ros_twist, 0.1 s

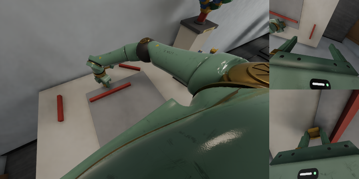R 544 -77 26, 0 -1 -100, -94 -34 1, 37. L 471 250 440, 0 0 -100, 0 100 0, 110. Base. Head -34 59. Camera 117 -38 574, 43 -29 -85, -57 -82 0

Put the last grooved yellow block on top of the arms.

right_twist: {linear: {x: -0.005, y: 0.005, z: 0.001}, angular: {x: 0.00, y: 0.00, z: 0.00}}
right_gripper: {position: 0.000}
left_twist: {linear: {x: 0.000, y: 0.000, z: 0.000}, angular: {x: 0.00, y: 0.00, z: 0.00}}
left_gripper: {position: 0.110}
cmd_vel: {linear: {x: 0.000, y: 0.000}, angular: {z: 0.00}}
head: {pan: 0.00, tilt: 0.00}
